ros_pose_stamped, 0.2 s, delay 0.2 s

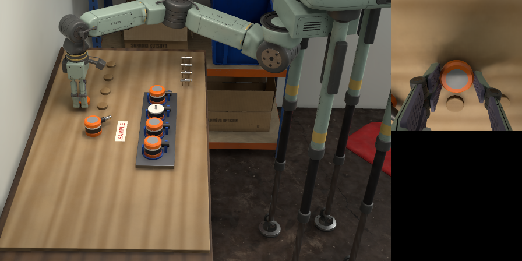R 848 -57 846, 0 0 -100, -22 -98 0, 48. Base. Camera 808 1553 1932, -16 -78 -61, -98 19 2
pose: {position: {x: 0.8484, y: -0.0568, z: 0.8455}, orientation: {x: -0.994, y: 0.110, z: 0.001, w: 0.000}}
gripper: {position: 0.0476}
base: {forward: 0.0000, left: 0.0000, turn_left: 0.000}

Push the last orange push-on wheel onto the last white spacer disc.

pose: {position: {x: 0.8063, y: -0.0351, z: 0.9089}, orientation: {x: -0.994, y: 0.110, z: 0.002, w: 0.000}}
gripper: {position: 0.0384}
base: {forward: 0.0000, left: 0.0001, turn_left: 0.000}
